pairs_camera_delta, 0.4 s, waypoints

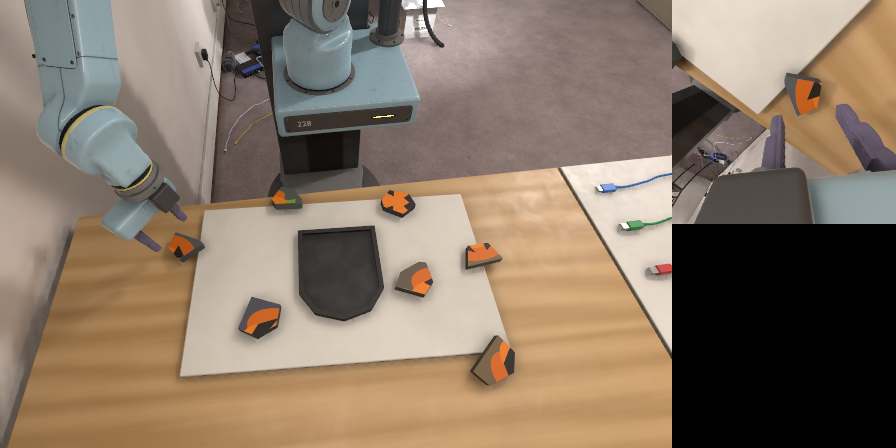R -265 -11 599, 17 52 84, -51 78 -37, 52. Base. Camera 575, -1 -54 -84

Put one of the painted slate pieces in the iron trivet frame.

position x=+0 y=+20 z=+16 rotation rx=-1.6 ry=-2.8 rz=-6.6
